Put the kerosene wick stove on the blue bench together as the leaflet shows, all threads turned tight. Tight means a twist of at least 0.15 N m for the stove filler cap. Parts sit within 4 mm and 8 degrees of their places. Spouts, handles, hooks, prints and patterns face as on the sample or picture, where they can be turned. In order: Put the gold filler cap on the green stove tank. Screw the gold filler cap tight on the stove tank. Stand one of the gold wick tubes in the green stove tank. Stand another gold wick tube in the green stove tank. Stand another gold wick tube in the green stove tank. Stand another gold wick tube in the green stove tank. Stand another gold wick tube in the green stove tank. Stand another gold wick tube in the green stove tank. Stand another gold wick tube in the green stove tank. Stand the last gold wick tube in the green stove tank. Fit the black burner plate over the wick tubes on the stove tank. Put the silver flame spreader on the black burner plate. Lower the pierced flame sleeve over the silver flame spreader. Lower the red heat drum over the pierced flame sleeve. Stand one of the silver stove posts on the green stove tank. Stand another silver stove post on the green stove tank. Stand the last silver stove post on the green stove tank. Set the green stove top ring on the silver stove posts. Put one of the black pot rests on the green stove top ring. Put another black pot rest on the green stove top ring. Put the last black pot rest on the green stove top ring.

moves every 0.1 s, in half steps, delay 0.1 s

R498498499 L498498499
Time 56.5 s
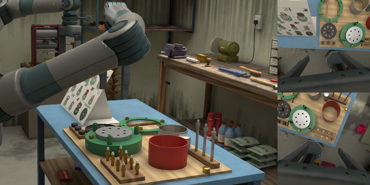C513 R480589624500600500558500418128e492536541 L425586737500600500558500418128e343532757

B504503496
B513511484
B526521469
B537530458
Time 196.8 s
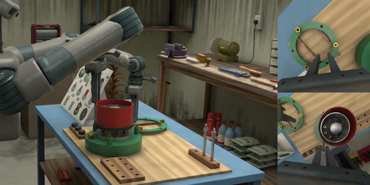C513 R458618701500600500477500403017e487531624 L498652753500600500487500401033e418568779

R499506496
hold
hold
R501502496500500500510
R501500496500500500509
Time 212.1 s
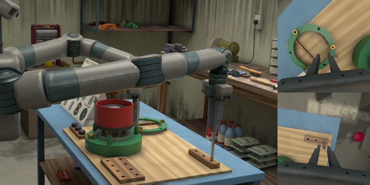C513 R573628648500600500542500409031e507565593 L501652746500600500487500401033e423568775

R497518497501500498479 L524498440
L514498462
hold
R496496501
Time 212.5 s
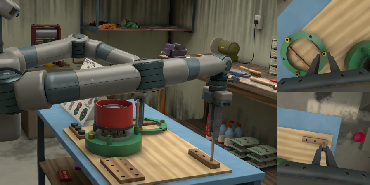C513 R573632648500600500542500409017e508566592 L505652737500600500487500401033e428568770

hold
R496494501
R496488499
R496466499
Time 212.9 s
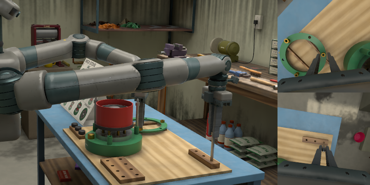C513 R573632648500600500542500409017e507566592 L505652736500600500487500401033e428568770

R496440499
R487408503500498500500
R472386503e487442517
R447380506500492500500e483430493
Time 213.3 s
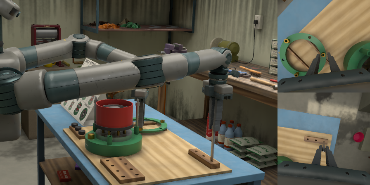C513 R572622648500600500542500409017e506559593 L505652736500600500487500401033e428568770

R423386509500490500500e482432474
R400400511500486500500
R387414513499484502500
R378428515499482502500
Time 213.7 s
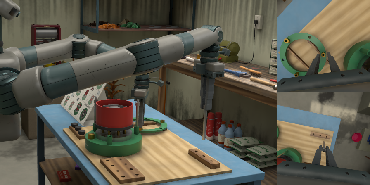C513 R560603650501600500548500412017e503548585 L505652736500600500487500401033e428568770

R371440517499480502500
R367450518499480502500
R362458519499478502500e485468471
R360466519499478502500e485470477
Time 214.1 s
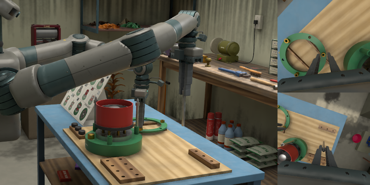C513 R538593653501600500557499418017e500541577 L505652736500600500487500401033e428568770

R358474520499478502500e486472484
R358482520499478502500e488478491
R356490520501478504500e490482497
R358500520501478502500e493484504
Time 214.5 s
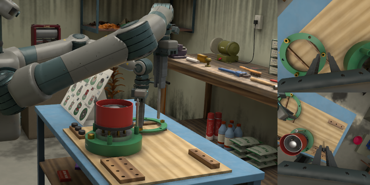C513 R515589656502600500567499426017e497536574 L505652736500600500487500401033e428568770

R358512520501480502500e495488511
R360526519499480502500e497492518
R367542518499480502500e502498525
R382566516499482504500e509510529
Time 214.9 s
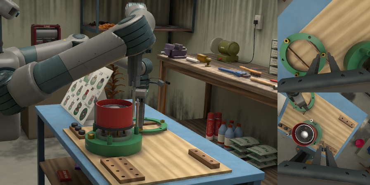C513 R492592659501600500576499435017e496533576 L505652736500600500487500401033e428568770

R401584515501484502500
R431588511
R459576506501494502500
R483548502
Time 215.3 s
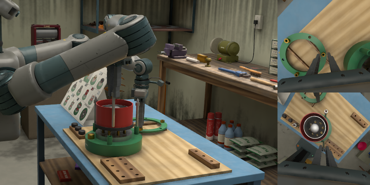C513 R477605662501600500581499441017e498537580 L505652737500600500487500401033e428568770

hold
hold
hold
R496498499
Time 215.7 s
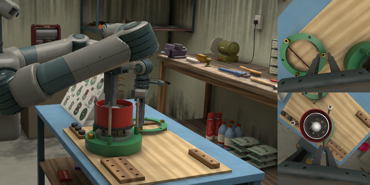C513 R475610662500600500581500442017e499539580 L505652736500600500487500401033e428568770

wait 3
L498498501
hold
hold
R498500499
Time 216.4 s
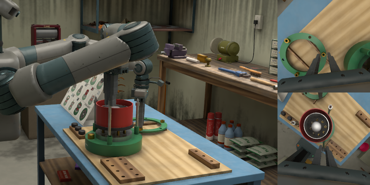C513 R475610662500600500581500442017e499539581 L505652737500600500487500401033e428568770

R500504500
R502508501
R500512500
R500512500
R498512499
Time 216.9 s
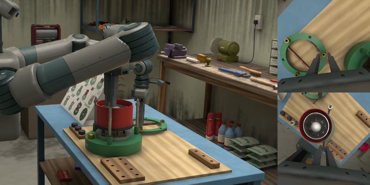C513 R476611662500600500581500442017e500540581 L505652737500600500487500401033e428568770

R498512499e501504504
R498512499
R498512499
R498512499
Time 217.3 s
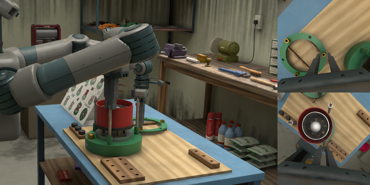C513 R476614662500600500581500442017e500541581 L505652737500600500487500401033e428568770

R498512499
R498512499
R498512499
R496512499
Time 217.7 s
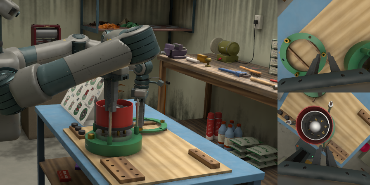C513 R476616662500600500581500442017e500542581 L505652737500600500487500401033e428568770

R498512499
R498512499
R498510499
hold
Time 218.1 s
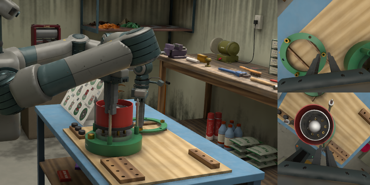C513 R476619662500600500581500442017e501543582 L505652737500600500487500401033e428568770

hold
hold
R498500499500500500510 L498514499
R498498499500500500509 L498528499
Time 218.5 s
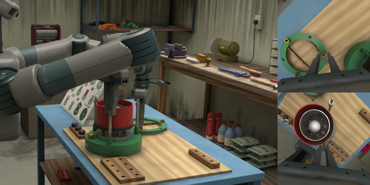C513 R476619662500600500581500442027e501543582 L505653737500600500487500401033e428568770

L498530499
R498492499 L498518499500500500467
R496472499 L498504499e505504495
R496448499 Le503496495
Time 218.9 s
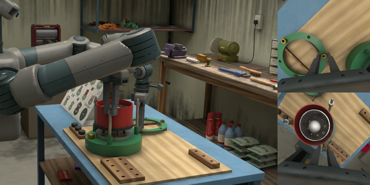C513 R476618662500600500581500442026e501543582 L505657737500600500487500401019e429571770

R498418499 L498496499
R499396496e476450489 L498494499
R501388480500502500500e474448474
R504396460500506500500e474456456 L498488499
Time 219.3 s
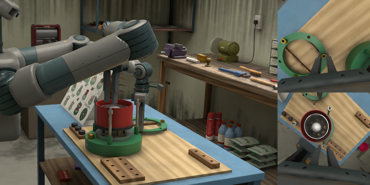C513 R476603662500600500581500442026e497535579 L505656737500600500487500401019e429570770

R509422428500510500500e478478426 L499468498
R516448401500512500500e481498402 L500442494502498499500
R519478381500514500500e483516384 L498408485502494499500
R519496373498516499535e485530378 L496382476502490499500
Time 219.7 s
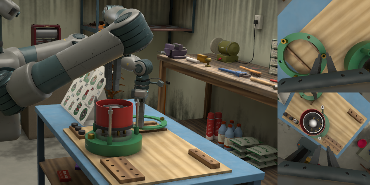C513 R479592647500600501577500437026e493533564 L505649736500600499488499401019e428566770

R519514373498516499500e482540379 L493370463502484501500
R521522375498516499500e478548380 L492372452502478501500
R520530379498516499500e473554383 L491378440502472501500
R518534387498514499500e471556391 L490382429502466501500
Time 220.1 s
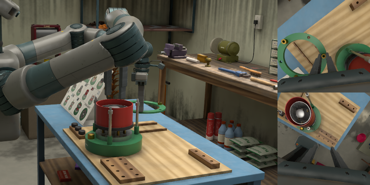C513 R483596626500600501571500430061e489540542 L505628729500600500500500400019e427553766

R513532404498512499500e474552412 L488388420502462501500
R509524428500508500500e478542434 L488394412502458501500
R505514458 L487404408500456500500
R501506482 L486414405500454500500
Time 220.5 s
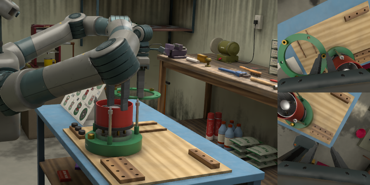C513 R485600612500600501567501426061e485548528 L503610714500600500524500403019e429541758

R499502496498502499500 L486426405500454500500
R498498501 L486436405502452501500
L486446403502452501500
L485454401502454501500
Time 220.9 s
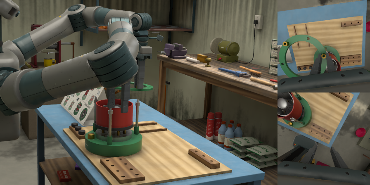C513 R485601611500600500566500425061e485548528 L501599698501600500551500414019e431533747

L485468401500454500500e517464428
L485480403500454500500e517468428
L487504410500456500500e520480433
L487526418501460502500e524494440
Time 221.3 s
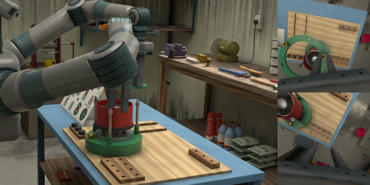C513 R485601611500600500566500425061e485548528 L499595681501600500572499431019e433526736

L489546441501472502500e524506457
L491552464501482502500
L495538486
hold
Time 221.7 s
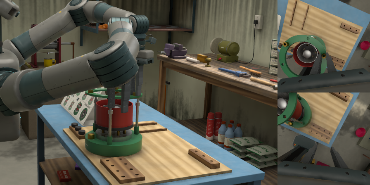C513 R485601611500600500566500425061e485548528 L499604672501600500581500442019e436527731

L496502501
hold
hold
hold
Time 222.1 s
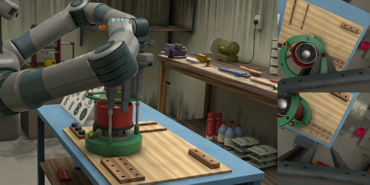C513 R485601611500600500566500425061e485548528 L498604672501600500581500442019e437528731

hold
L495496505
hold
L495496503501500502500
hold
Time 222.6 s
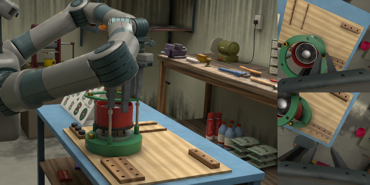C513 R485601611500600500566500425061e485548528 L498604673501600500581500442019e437528731

hold
hold
hold
L497508503511510499500
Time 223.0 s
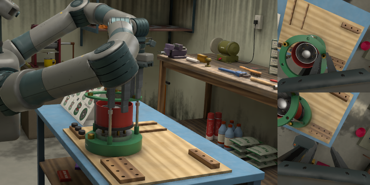C513 R485601611500600500566500425061e485548528 L498604672500600500581500442019e437528731

L497518503518518496500
L498518501518518496500
hold
hold
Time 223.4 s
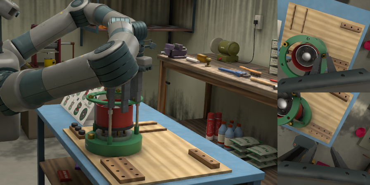C513 R485601611500600500566500425061e485548528 L499607672503600508576503435019e438527728

hold
L495496503
hold
L494496500
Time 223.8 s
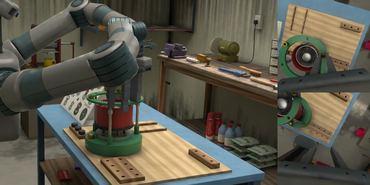C513 R485601611500600500566500425061e485548528 L499608673503600508576503435019e438527728

L494496500502500501500
hold
hold
hold
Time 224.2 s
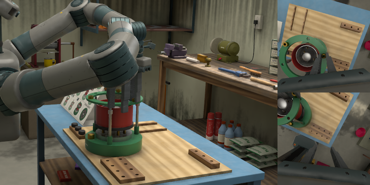C513 R485601611500600500566500425061e485548528 L498607673503600509576503435019e438527728

L498500501
L498504501
L498506501
L496508501
L496508501
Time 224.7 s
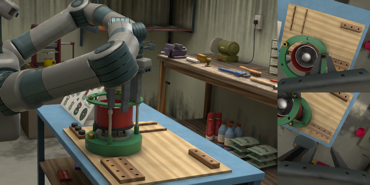C513 R485601611500600500566500425061e485548528 L498609673503600509576503435019e438528728

L496510501
L496510501
L496510501
L495508503
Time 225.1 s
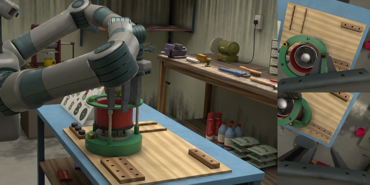C513 R485601611500600500566500425061e485548528 L498611673503600509576503435019e439529728

L497508503
L497506503
hold
hold
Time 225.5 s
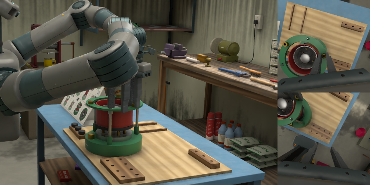C513 R485601611500600500566500425061e485548528 L498613673503600509576503435019e439530728

hold
L496498501500500500510
hold
L496496501
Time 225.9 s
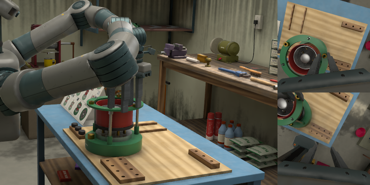C513 R485601611500600500566500425061e485548528 L498613673503600509576503435029e439530728

L498492501
L496472501
L493450502500502500500e488478493
R496498501 L482420512500508500500
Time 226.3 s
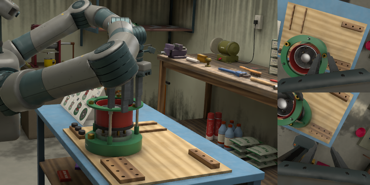C513 R485601611500600500566500425061e485548528 L498609673503600509576504435029e438528728

L467404524499516502500
L446406539499528502500
L430424554499536504500
L419450561497542505500e445484581
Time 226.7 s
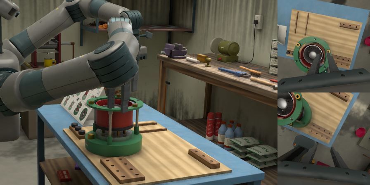C513 R485601611500600500566500425061e485548528 L491594678503600508566504425029e430521735

L416472567497544505514e446496587
L414490566497546505500e445506589
L414504566498546506500
L415516564498546506500
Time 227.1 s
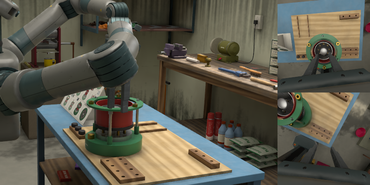C513 R485601611500600500566500425061e485548528 L477591689503600505544504410043e420521750

L415526564498546506500
L415538564497544505500e448540587
L414546566497544503500e444544586
L415560564497544503500e444552585
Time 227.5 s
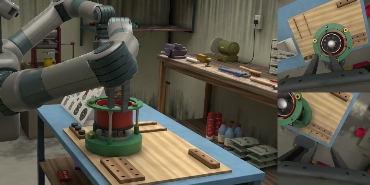C513 R485601611500600500566500425061e485548528 L463597700502600503518503402043e410527766

L415570562497544503500e447562583
L422582560497542503500e450568578
L427592555497538503500e454574571
L436602547497532503500e463576561
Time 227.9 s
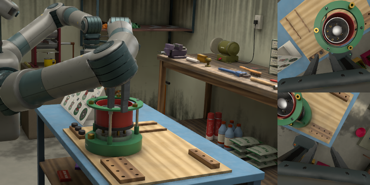C513 R485601611500600500566500425061e485548528 L450611710501600501493501400043e401538779

L446608539499528502500e472576552
L459616528499522502500e487578542
L470620521499516502500e498576532
L480624511e513580522
